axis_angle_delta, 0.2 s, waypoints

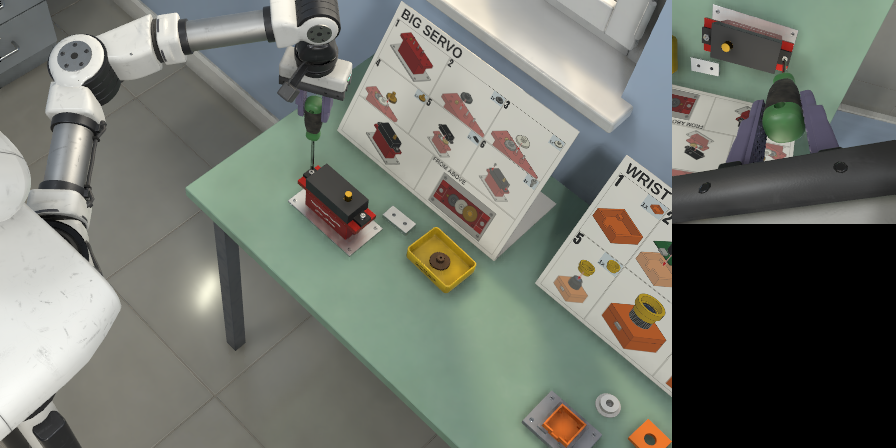R 792 13 260, 1 0 -100, -41 91 0, 31. Camera 7 -647 1494, 43 33 -84, 66 -75 5

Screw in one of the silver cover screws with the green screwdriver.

position: 0.3 -0.2 0.1; rotation: -0.01 0.00 1.00 54.9; gripper: 2.2
